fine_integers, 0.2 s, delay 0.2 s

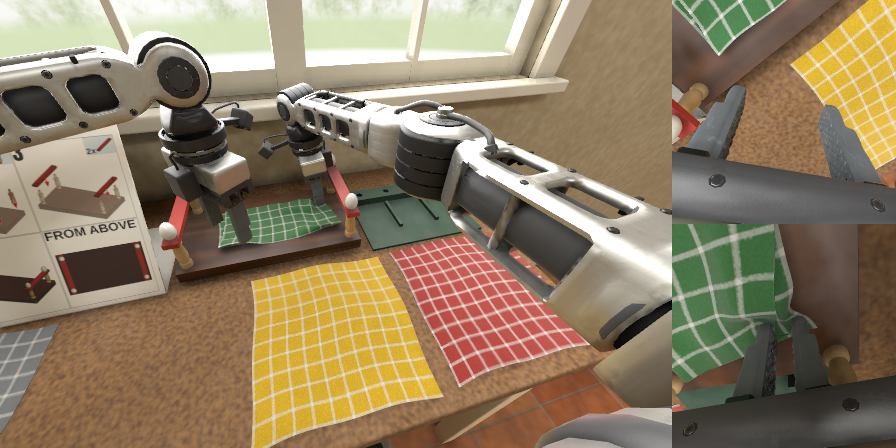R 607 -142 41, -4 -13 -99, 100 -7 -3, 14. L 452 38 136, 0 -1 -100, -80 -60 0, 59. Base. Head -18 42. Camera 119 -26 407, 71 -23 -67, -31 -95 0
60706,-14201,4117,22357,20991,-1868,1387,45225,3798,13613,28037,-14108,94,5905,0,0,0,-3149,7344

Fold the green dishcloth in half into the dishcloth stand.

61147,-14192,3716,22399,21069,-1940,787,45278,3775,13593,28036,-14110,84,5905,0,2,1,-3142,7338
